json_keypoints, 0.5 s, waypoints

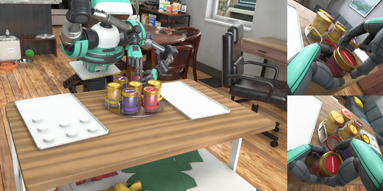R 422 -3 102, 1 -2 -100, 87 -49 2, 74, tips 14 1 124, 24 90 126, 7 91 125, -10 43 56, -22 42 51. L 421 2 53, -33 -91 -26, -94 34 -2, 59, tips 15 -11 124, 21 -85 126, 4 -86 125, -13 -85 122, -27 -81 109. Base. Camera 1612 -965 580, -71 60 -37, 63 77 6
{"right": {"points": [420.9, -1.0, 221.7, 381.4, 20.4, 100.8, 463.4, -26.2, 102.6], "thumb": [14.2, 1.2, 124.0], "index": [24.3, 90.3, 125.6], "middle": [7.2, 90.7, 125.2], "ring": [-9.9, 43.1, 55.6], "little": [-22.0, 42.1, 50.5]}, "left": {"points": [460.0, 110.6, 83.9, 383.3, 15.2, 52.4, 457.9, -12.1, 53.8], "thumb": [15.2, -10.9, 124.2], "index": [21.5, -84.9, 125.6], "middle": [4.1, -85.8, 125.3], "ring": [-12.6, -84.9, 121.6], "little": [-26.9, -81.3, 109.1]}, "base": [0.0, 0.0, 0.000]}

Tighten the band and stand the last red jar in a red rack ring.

{"right": {"points": [420.9, -2.4, 220.9, 379.0, -27.8, 100.5, 464.9, 23.1, 101.4], "thumb": [15.1, -0.5, 124.0], "index": [23.4, 93.6, 125.6], "middle": [6.7, 93.9, 125.2], "ring": [-9.8, 40.5, 65.0], "little": [-20.9, 38.9, 58.1]}, "left": {"points": [460.6, 110.8, 81.8, 391.0, 12.8, 50.7, 451.4, -9.3, 51.5], "thumb": [14.7, -50.7, 113.3], "index": [20.5, -61.9, 122.5], "middle": [3.8, -71.9, 123.0], "ring": [-12.5, -79.5, 121.3], "little": [-26.5, -81.1, 109.1]}, "base": [0.1, 0.0, 0.000]}
